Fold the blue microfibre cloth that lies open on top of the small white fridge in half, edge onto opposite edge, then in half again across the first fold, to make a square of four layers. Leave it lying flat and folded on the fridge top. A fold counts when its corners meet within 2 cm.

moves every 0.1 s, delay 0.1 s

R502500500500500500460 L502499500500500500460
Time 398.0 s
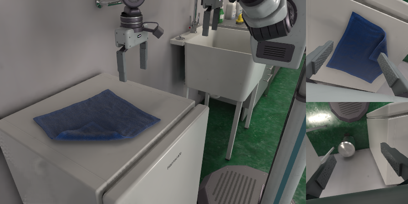C530 R558561504500600500450500414104e584474559 L484575430500600500450500414104e528485391

R496504493498505502460 L498502500500505500460
R488510481495513505460 L492507501500513500460
R479518469490522507460 L485513501500522500460
R471523459487528508460 L480518500500529500460
R467526453484532508460 L478520500500532501460
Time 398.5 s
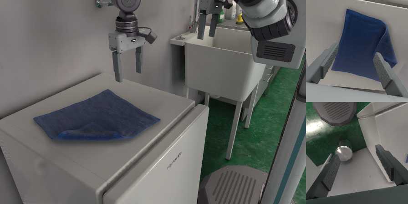C530 R549568492490599489428485433072e576481556 L478581430501600500426500432071e524486395

R467526452482532507468 L478520500500532501500
R468525452481531506500 L479519500500532501500
R469525453480530505500 L480518501500532501500
R468525453478530504500e474540482 L480518501500533501500
R467524453477529502500e477542482 L479518501500532500500
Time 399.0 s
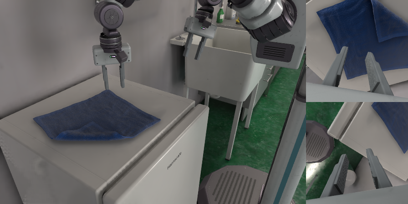C530 R531582466469589468407464492040e560499547 L466592430500600500401500486040e516490404

R467523453476528501500e478548483 L479518500500532500500
R468523453474527500500e481552485 L479518500500532501500
R468523453473525499500e484558485 L480518501500532501500
R468523455472524497500 L482518501500532501500
R469524455471523496500 L483519501501532501500
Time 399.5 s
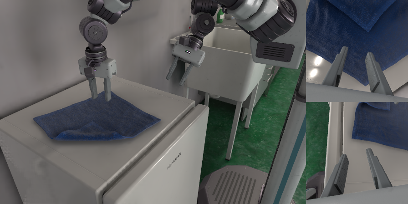C530 R513595441451571449416478550040e551527537 L454602430500600499410501544040e509497415

R469526456472521496500 L486521500501531501500
R474527462479514497500 L491521500500522501500
R480528471490507499500e505547478 L496520500500510500500
R489525483e507540483 L499515500
R497521493e507530493 L501510501500500501500
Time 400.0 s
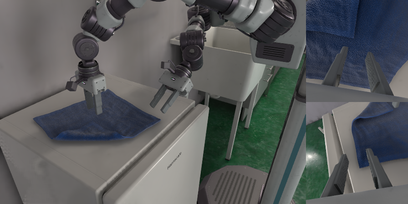C530 R500610423443558442429500571040e552556527 L449614430501600500429500570040e504505420

R501513500 L502504501
R501505502
hold
hold
hold
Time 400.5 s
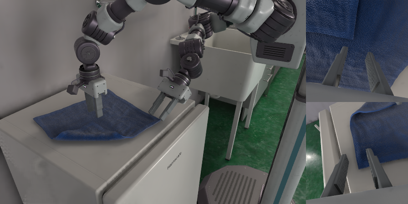C530 R500614423442558442429500571040e553560527 L449615430500600500429500570040e504506419

R502499500
hold
R503498501 L503498501
R503498501
hold
L502498500
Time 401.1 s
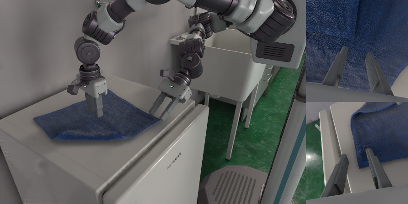C530 R500613423442558442429500570040e553560527 L450615430500600500429500570040e504505419

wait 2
R500501500
R499503499
R499504499
R499504500e502507499
R500505500e503509500
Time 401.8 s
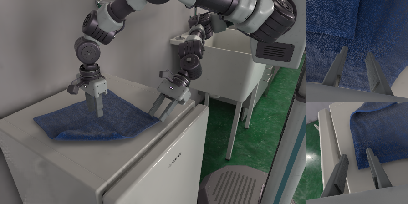C530 R499615423442558442429500570040e554561526 L450615430500600500429500570040e504505419

R501507501
R502507500
R502507500
R502508500e504511499
R502498501e500500499
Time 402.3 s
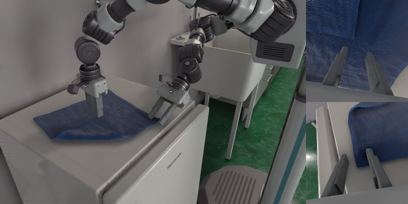C530 R499618423442557442429500571040e555565526 L450615430500600500429500570040e504505419

Re498495499
hold
R501500500
hold
hold
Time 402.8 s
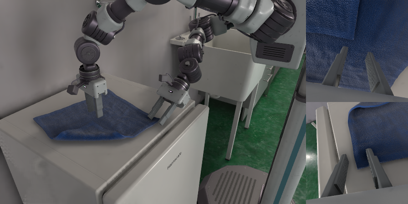C530 R499618423442557442429500570040e555563526 L450615430500600500429500570040e504505419

R502500500
R501501500499499500491
R499502502
R496502503500500500484
R496502503
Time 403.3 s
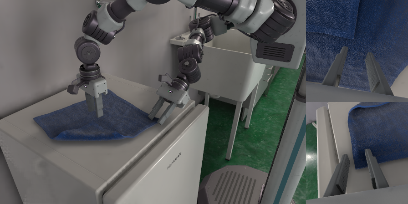C530 R498618423443557441429500570028e555564527 L450615430500600500429500570040e504505419

R497501503500500500490
R496502504
R496502504500500500491
R497501504501500500493
R497500503501500500495
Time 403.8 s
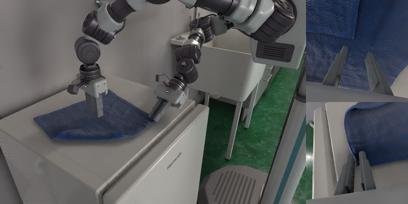C530 R496619424442557441429500570010e555564527 L450615430500600500429500570040e504505419

R499498502
R500497501
hold
hold
hold
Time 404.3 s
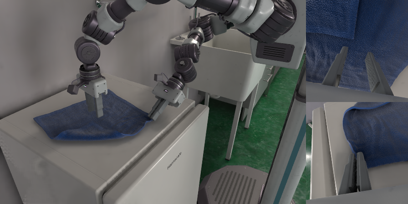C530 R495618425442557442429500570004e554563527 L450615430500600500429500570040e504505419

hold
L502506500
L502513497
L502514489
L502511481
L503505475
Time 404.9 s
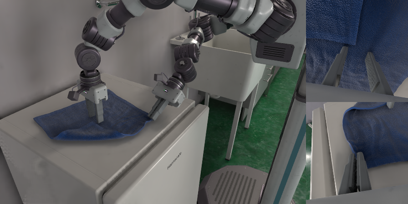C530 R495618425442557442429500570004e554563527 L450620426500600500429500570040e503509417

L504500473
L505499471
L504499471
R501499501 L503499470
L503499471
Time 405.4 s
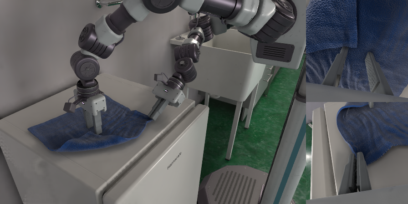C530 R495618425442557442429500570004e554563527 L451621412500600500429500570040e505509410

L504499472
L504499471
L503499471
L503499471
L503499471
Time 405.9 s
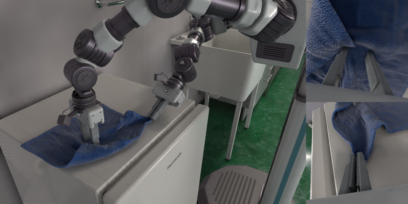C530 R495618425442557442429500570004e554563527 L452621397500600500429500570040e507511402

L504499471
L504498471
L504498472
L503495476
L503491481
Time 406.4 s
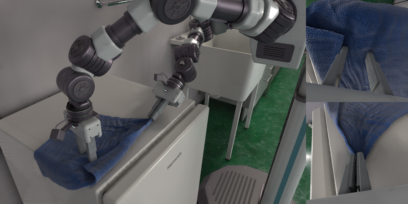C530 R495618425442557442429500570004e554563527 L453620381500600500429500570040e510513396

L502488489
L503488494
L502492498
hold
hold
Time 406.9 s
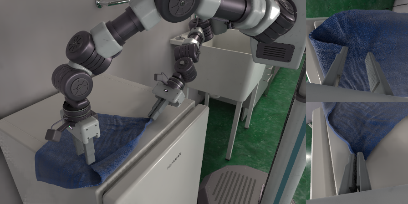C530 R495618425442557442429500570004e554563527 L454616376500600500429500570040e511511394

hold
L502498501
hold
hold
hold
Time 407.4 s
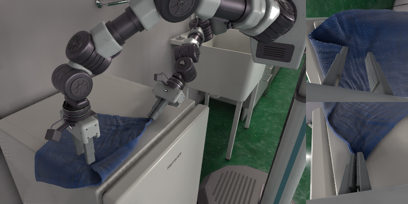C530 R495618425442557442429500570004e554563527 L454616376500600500429500570040e511511394

hold
hold
hold
hold
hold
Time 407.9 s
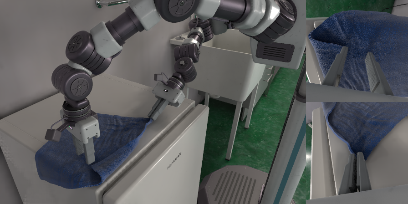C530 R495618425442557442429500570004e554563527 L454616376500600500429500570040e511511394

L499487511500504502500
L495477525500509503500
L489477543500518506500
L486484555500525509500
L484490561500528510500
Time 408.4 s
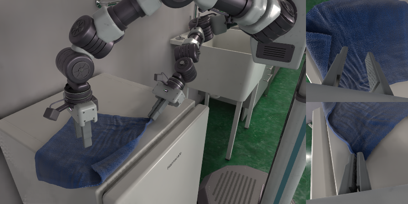C530 R495618425442557442429500570004e554563527 L449609393491600501448494585040e512502399

L483494562499529510500
L483498562498529511500
L483499563497528512500e491500524
L484500563496528511500e490507519
L485502561495527511500e488514516
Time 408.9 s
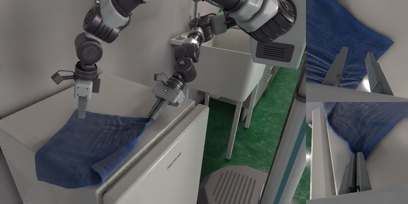C530 R495618425442557442429500570004e554563527 L440608423475597505495494600040e510498409

L487508551496520509500e487519517
L490514540497512506500e487520521
L495517522
L499515508500501501500
L501509500
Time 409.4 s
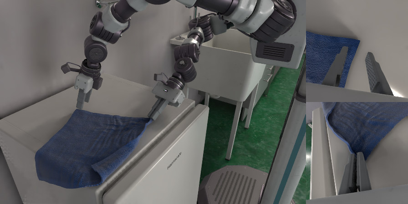C530 R495618425442557442429500570004e554563527 L434614444467594506521501598040e504505419

hold
hold
hold
hold
L501501500
L500503499
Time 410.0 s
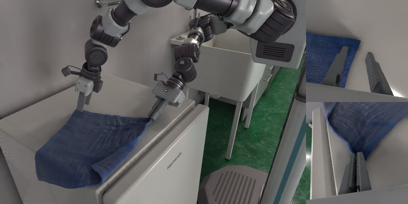C530 R495618425442557442429500570004e554563527 L434616443466594507521500598040e503507419

L499504499
L499504500
L500504500
L501504500
L501504500
